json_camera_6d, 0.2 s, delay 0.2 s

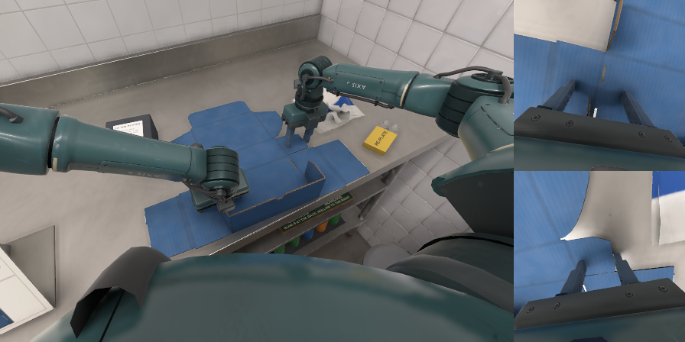R 120 -90 706, -7 65 76, 91 -26 31, 51. L -89 71 575, -14 35 93, 91 -32 26, 85. Base. Head -24 51. Camera 509, 0 -63 -78
{"right": {"position": [0.120, -0.090, 0.706], "rotation": [-0.402, -0.711, 0.577, 0.913, -0.263, 0.311], "gripper": 0.051}, "left": {"position": [-0.089, 0.071, 0.575], "rotation": [-0.390, -0.880, 0.272, 0.910, -0.323, 0.261], "gripper": 0.085}, "base": [0.000, 0.000, 0.000], "head": [-0.422, 0.893]}

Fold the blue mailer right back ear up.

{"right": {"position": [0.109, -0.107, 0.681], "rotation": [-0.349, -0.718, 0.602, 0.928, -0.173, 0.331], "gripper": 0.050}, "left": {"position": [-0.090, 0.077, 0.585], "rotation": [-0.385, -0.883, 0.267, 0.911, -0.316, 0.266], "gripper": 0.085}, "base": [0.000, 0.000, 0.000], "head": [-0.422, 0.893]}
